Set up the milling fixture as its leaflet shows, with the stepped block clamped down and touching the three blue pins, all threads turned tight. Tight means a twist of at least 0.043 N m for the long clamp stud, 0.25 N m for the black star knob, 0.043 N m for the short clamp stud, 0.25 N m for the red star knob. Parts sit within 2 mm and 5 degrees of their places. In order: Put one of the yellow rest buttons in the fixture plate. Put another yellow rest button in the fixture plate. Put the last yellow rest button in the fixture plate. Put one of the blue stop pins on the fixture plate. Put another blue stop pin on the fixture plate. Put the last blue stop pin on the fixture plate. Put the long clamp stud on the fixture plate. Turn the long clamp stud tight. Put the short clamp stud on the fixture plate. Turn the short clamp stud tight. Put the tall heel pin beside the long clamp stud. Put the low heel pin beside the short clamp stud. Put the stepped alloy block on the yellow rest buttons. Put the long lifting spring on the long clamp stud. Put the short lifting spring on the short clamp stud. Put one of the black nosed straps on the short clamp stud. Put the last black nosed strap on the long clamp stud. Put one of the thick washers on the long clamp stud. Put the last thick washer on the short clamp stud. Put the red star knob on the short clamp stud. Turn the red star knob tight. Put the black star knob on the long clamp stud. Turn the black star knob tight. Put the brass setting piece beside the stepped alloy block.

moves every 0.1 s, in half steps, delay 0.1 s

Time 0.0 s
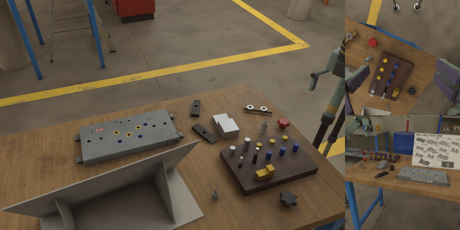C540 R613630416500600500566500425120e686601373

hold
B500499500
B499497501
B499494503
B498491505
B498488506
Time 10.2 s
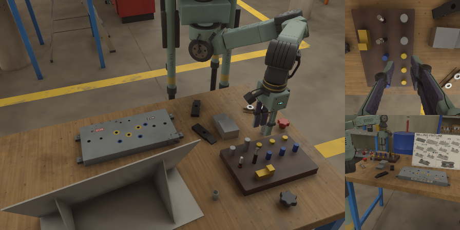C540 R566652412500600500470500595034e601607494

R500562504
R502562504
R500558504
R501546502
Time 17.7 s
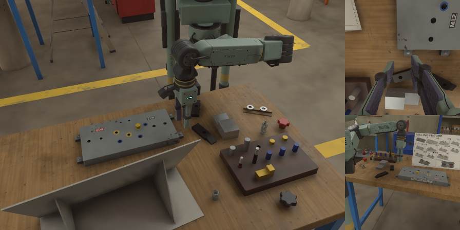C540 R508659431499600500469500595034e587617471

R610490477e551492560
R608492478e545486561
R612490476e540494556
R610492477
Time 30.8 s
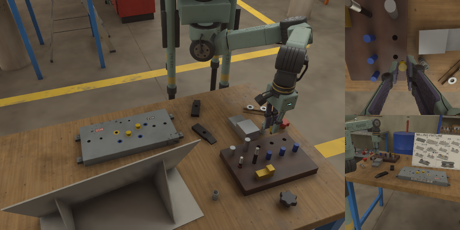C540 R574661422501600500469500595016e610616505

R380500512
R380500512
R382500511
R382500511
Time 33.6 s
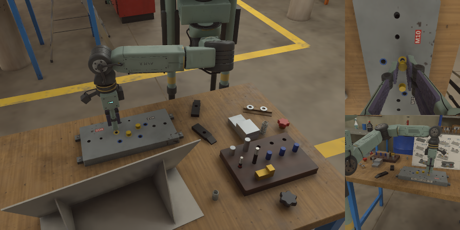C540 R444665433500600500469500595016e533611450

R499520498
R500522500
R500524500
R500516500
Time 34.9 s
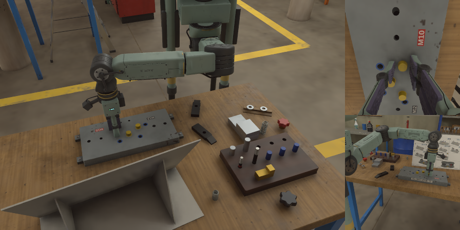C540 R444671433500600500469500595030e533614449

R504468498
R525456493
R559458485
R590470475
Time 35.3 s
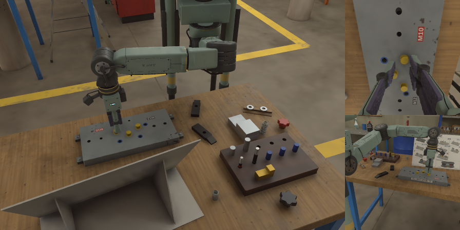C540 R448665432500600500469500595030e534612450

R603480472
R610488471500500500503
R610490471
R611490470
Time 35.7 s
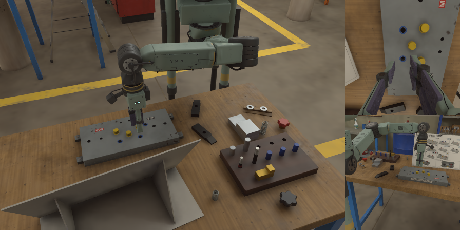C540 R469661427499600499469500595031e552610454

R608490472
R608490472
R611488470
R607488470
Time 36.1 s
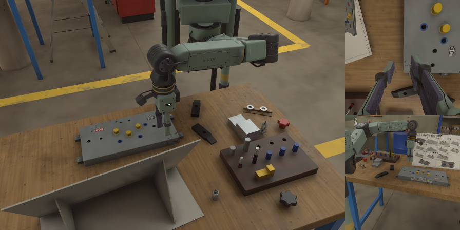C540 R491658421499600500469500595033e570611461

R609490469
R607490470
R609490469
R608490472
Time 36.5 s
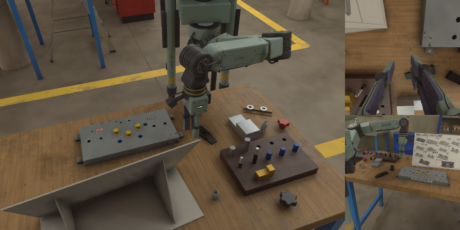C540 R514656415499600500469500595033e583612469

R610490471
R608490472
R608490472
R611490470
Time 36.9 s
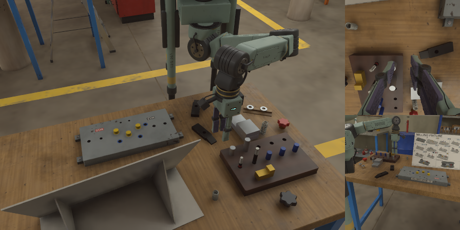C540 R537654409499600500469500595033e592614476

R609492469
R607496470
R602500472
R586504477
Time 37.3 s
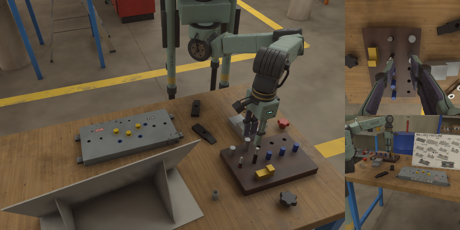C540 R559653403499600500469500595033e597616481

R564506482
R537506490
hold
hold
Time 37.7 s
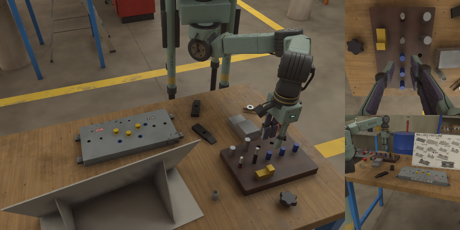C540 R571654400499600500469500595033e599617483

hold
hold
R500518500
R500540500
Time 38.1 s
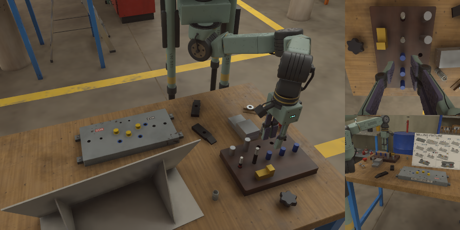C540 R571654400500600500469500595033e599617483

R500556500
R500558500
R500548500
R500538500
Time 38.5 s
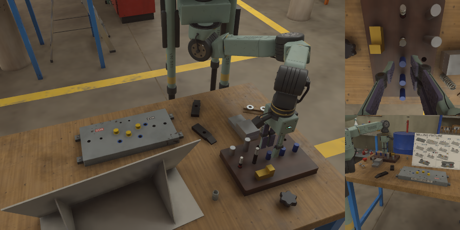C540 R571665400500600500469500595033e601622483

R500520500
hold
hold
R499500498500500500474
hold
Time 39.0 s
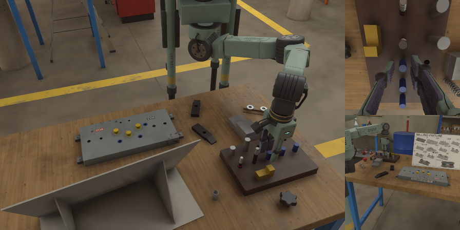C540 R571668400500600500469500595033e602624484

R500500500
hold
hold
hold
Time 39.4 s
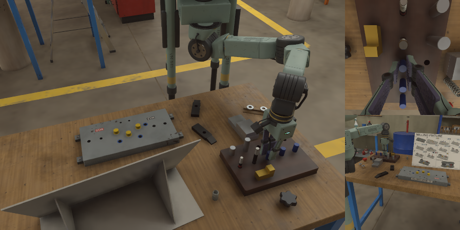C540 R571668400500600500469500595015e602624484

hold
hold
hold
hold
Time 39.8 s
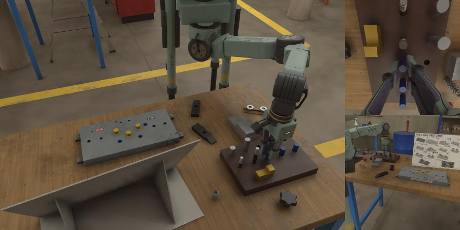C540 R571668400500600500469500595014e602624484

R500478500
R496454502
R478430510
R458424519
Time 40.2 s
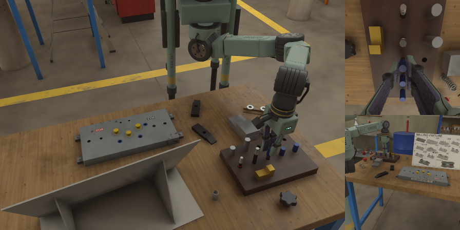C540 R570662400500600500469500595014e601622483

R435426527
R421442533
R409470541e485484491
R400492545
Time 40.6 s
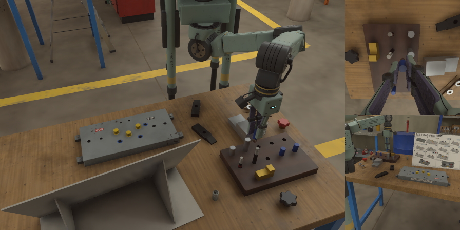C540 R556649406500600499469501595014e598614483

R395510545
R399514543
R400516545
R398516546
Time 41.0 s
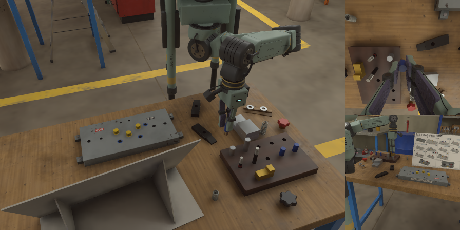C540 R535650415500600500469501595014e595613480

R397516544
R397516544
R395516545
R398516546
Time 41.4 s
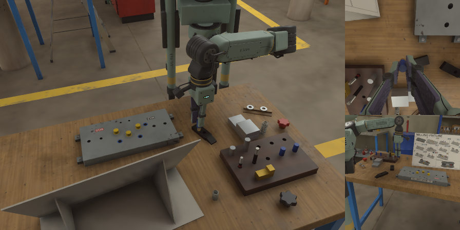C540 R514654424500600500469500595014e588611475

R401514544
R401516542
R397516544e437496458
R397516544e431518448
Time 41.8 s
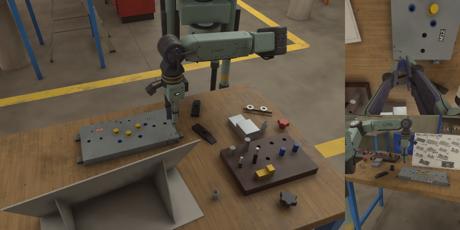C540 R493657433500600500469500595014e578608467

R403514543e431522452
R410514540
R431510531
R454508520
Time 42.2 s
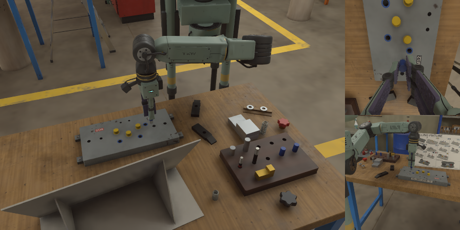C540 R473660441500600500469500595014e563610458

R480506509
hold
hold
hold
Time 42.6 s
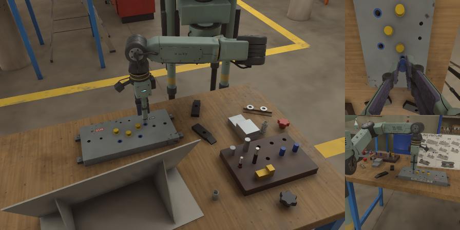C540 R470661443500600500469500595014e558610456

R500508500
R500518500
R500522500
R500520500
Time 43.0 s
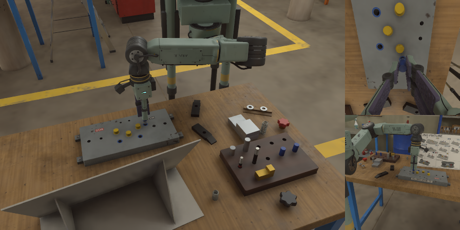C540 R469663443500600500469500595014e559611456

R500520500
R500522500
R500516500
hold
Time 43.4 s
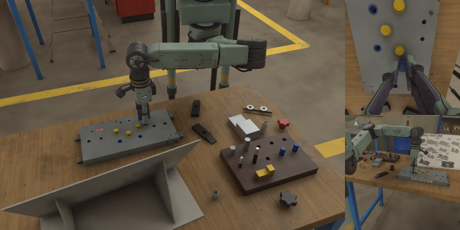C540 R469668443500600500469500595014e559612455

hold
R500502500500500500514
hold
hold
hold
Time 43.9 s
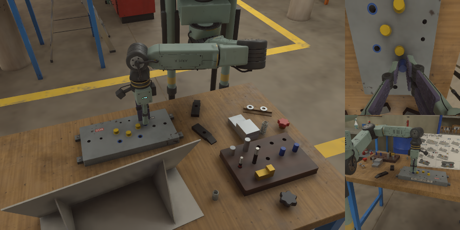C540 R469668443500600500469500595017e559613455

hold
hold
R500496500
R500478500
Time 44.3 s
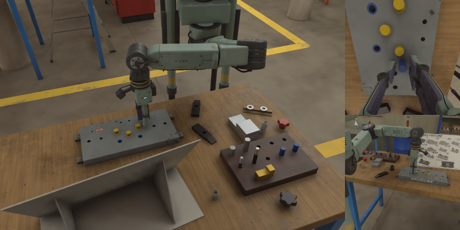C540 R469668443500600500469500595028e559613455

R507458497
R536450486
R569456474
R596474466
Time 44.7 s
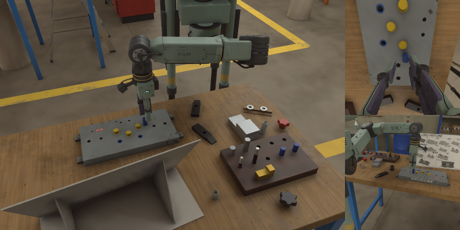C540 R474660442500600499469500595028e561610457

R605488464502500499504
R607496461
R607496461
R609496460
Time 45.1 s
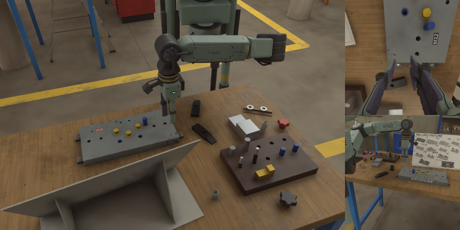C540 R496658434500600500469500595032e577612465

R609496460
R609496460
R608496463
R606496464e545502546
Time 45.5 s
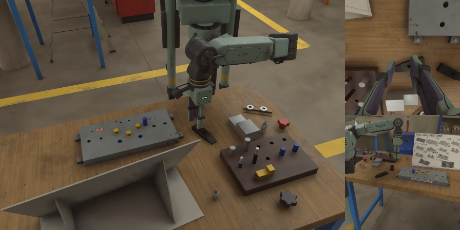C540 R518657426499600500469499595032e590616474

R609496460e540490550
R611496459e533490544
R607496461
R609498460
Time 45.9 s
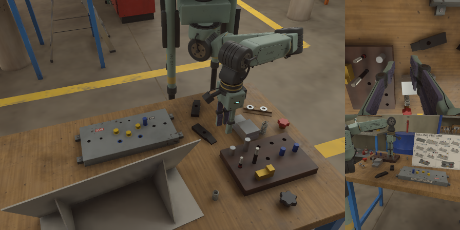C540 R541656418500600500469499595032e598616483

R606500462
R610504462
R606510462e511498519
R602518463e505488517
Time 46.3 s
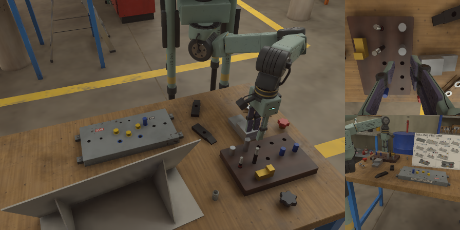C540 R563656411499600501469499595032e603618488

R592522466e505498511
R574520474e504506505
R549516483
R522508490
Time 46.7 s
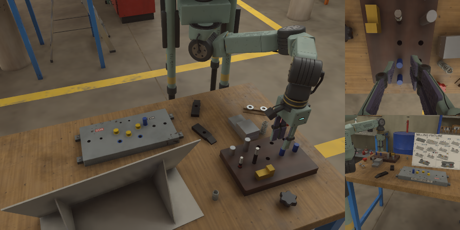C540 R581660405499600501469499595032e604618490

hold
R499500498
hold
R500502500
R500516500
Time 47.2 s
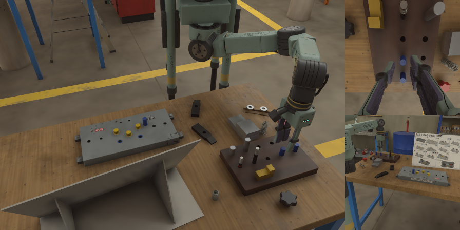C540 R583661404500600500469500595032e604619489

R501532502
R501536502
R500532500
R498518501
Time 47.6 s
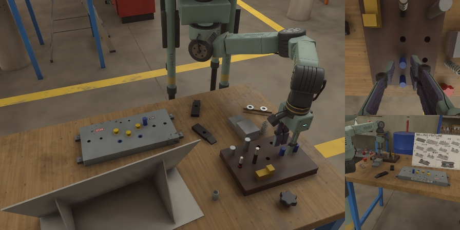C540 R583666404500600500469500595032e605621490

hold
R500500500
R500500500500500500475
hold
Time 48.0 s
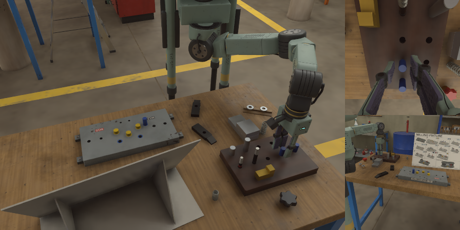C540 R583668404500600500469500595032e605622490

hold
hold
hold
hold
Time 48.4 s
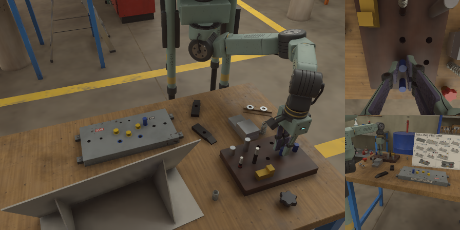C540 R582668404500600500469500595015e605622490

hold
hold
hold
hold
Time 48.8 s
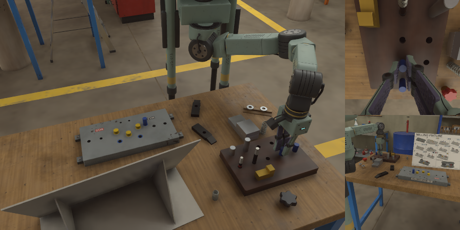C540 R582668404500600500469500595014e605622490

R500476500
R496452500
R469432505
R439430512
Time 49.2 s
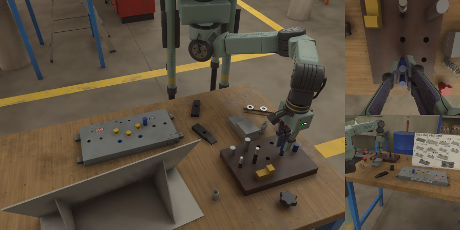C540 R582662404500600500469500595014e604620490

R414434519
R401448522500500500500
R390466523
R388482524
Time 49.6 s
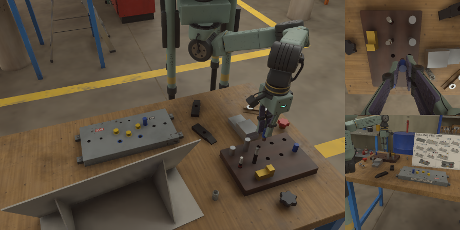C540 R564650408501600500469501595014e600612488

R385496523
R384506525
R386514524
R383518523
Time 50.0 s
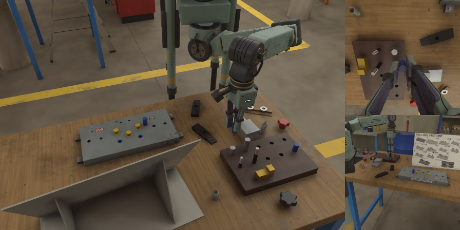C540 R540649413501600500469500595014e595609483

R388518524
R386518524
R384516525
R388516524
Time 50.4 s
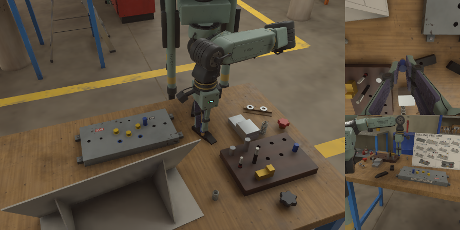C540 R516653418501600500469500595014e587607475

R385516523e440520444
R385516523e435526442
R388518524
R388518524
